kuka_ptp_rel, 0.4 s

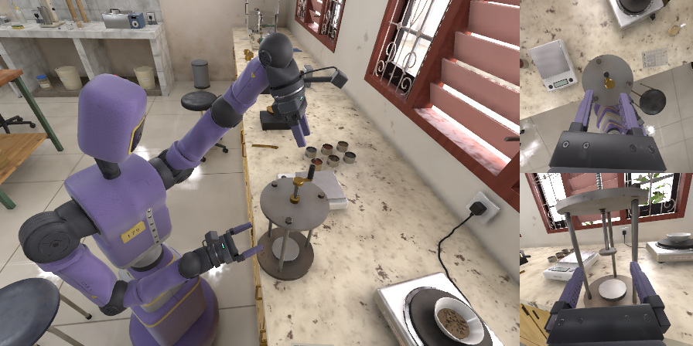R joints 25 0 -50 107 -145 18 -19, 350 182 937, 47 86 19, 88 -47 0, 68. L joints -25 146 78 44 -85 116 24, 392 296 1229, 40 15 -90, 34 -94 0, 37. Torso joints 266. Camera 598 -128 1516, -45 60 -66, 78 63 4

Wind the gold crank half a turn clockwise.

END
